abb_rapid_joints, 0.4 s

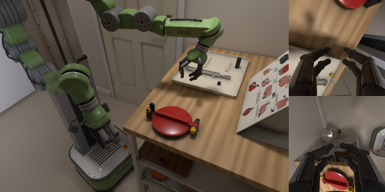R joints 0 -15 62 70 40 -119 -139, 556 -199 125, 35 0 -94, -94 0 -35, 14, tips 18 -15 147, 18 15 146, -18 14 147, -18 -15 147. L joints 20 29 52 11 66 -147 79, 530 333 110, -29 -22 -93, -73 -58 37, 32, tips 19 24 146, 18 -24 147, -18 -24 146, -18 24 146. Torso joints 801. Base. Camera 950 -392 671, -55 54 -64, 74 67 -7
T_ROB_R: MoveAbsJ [-0.1,-15.3,61.7,70.4,40.4,-119.3,-139.5], vmax, fine, tool0;
T_ROB_R: g_MoveTo 14.1;
T_ROB_R: Set_thumb [18.2,-14.9,146.6];
T_ROB_R: Set_index [18.4,15.1,146.4];
T_ROB_R: Set_middle [-18.4,14.4,146.6];
T_ROB_R: Set_ring [-18.4,-14.8,146.8];
T_ROB_L: MoveAbsJ [20.2,29.3,51.7,10.6,66.2,-147.0,78.7], vmax, fine, tool0;
T_ROB_L: g_MoveTo 31.9;
T_ROB_L: Set_thumb [18.8,23.9,146.4];
T_ROB_L: Set_index [18.4,-24.0,146.8];
T_ROB_L: Set_middle [-18.4,-24.0,146.4];
T_ROB_L: Set_ring [-18.4,23.8,146.5];
Set_torso [800.7];
Set_base [0.0,0.0,0.0];

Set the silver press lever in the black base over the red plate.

T_ROB_R: MoveAbsJ [-0.2,-15.1,61.6,70.2,40.3,-119.2,-139.4], vmax, fine, tool0;
T_ROB_R: g_MoveTo 13.9;
T_ROB_R: Set_thumb [18.2,-15.1,146.7];
T_ROB_R: Set_index [18.4,15.4,146.8];
T_ROB_R: Set_middle [-18.4,14.7,146.7];
T_ROB_R: Set_ring [-18.4,-14.9,147.0];
T_ROB_L: MoveAbsJ [20.3,29.7,51.0,10.7,66.0,-146.9,78.5], vmax, fine, tool0;
T_ROB_L: Set_thumb [18.8,24.0,146.4];
T_ROB_L: Set_index [18.4,-24.1,146.7];
T_ROB_L: Set_middle [-18.4,-24.1,146.4];
T_ROB_L: Set_ring [-18.4,23.9,146.4];
Set_base [-11.0,-16.5,2.9];
